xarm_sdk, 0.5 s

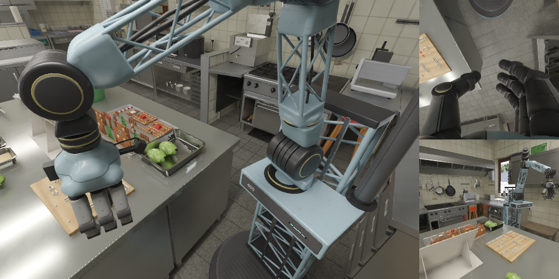R 627 -57 405, 0 0 -100, 10 99 0, 35, tips 0 -30 175, 30 28 178, 0 28 178, -30 28 178. Base. Camera 617 297 794, -47 -67 -57, -83 56 3
arm.set_servo_cartesian([627.3, -57.2, 405.2, 179.8, 0.0, 174.1])
arm.set_gripper_position(195)
arm.move_thumb(0.0, -29.9, 175.5)
arm.move_index(30.3, 28.2, 177.7)
arm.move_middle(0.0, 28.2, 177.7)
arm.move_ring(-30.3, 28.2, 177.7)
base.move(0.0, 0.0, 0.0)

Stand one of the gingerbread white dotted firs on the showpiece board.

arm.set_servo_cartesian([626.7, -57.6, 405.7, 179.8, 0.1, 174.1])
arm.set_gripper_position(197)
arm.move_thumb(0.0, -30.3, 175.6)
arm.move_index(30.3, 28.6, 177.8)
arm.move_middle(0.0, 28.6, 177.8)
arm.move_ring(-30.3, 28.6, 177.8)
base.move(8.8, -0.1, -1.9)
